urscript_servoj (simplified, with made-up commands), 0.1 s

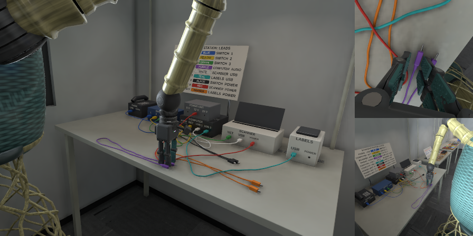R joints 125 30 11 131 -105 -27 163, 514 -267 801, 1 1 -100, -97 -24 -1, 24. Torso joints 683. Base. Camera -67 -806 1188, 73 62 -27, 66 -75 4
servoj([2.1852, 0.5282, 0.1968, 2.2780, -1.8294, -0.4674, 2.8528])
rq_move(200)
set_torso([0.683])
set_base([0.000, 0.000, 0.0000])

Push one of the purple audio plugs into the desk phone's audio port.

servoj([2.1797, 0.5173, 0.1961, 2.2717, -1.8089, -0.4663, 2.8403])
rq_move(255)
set_base([0.000, 0.000, -0.0002])
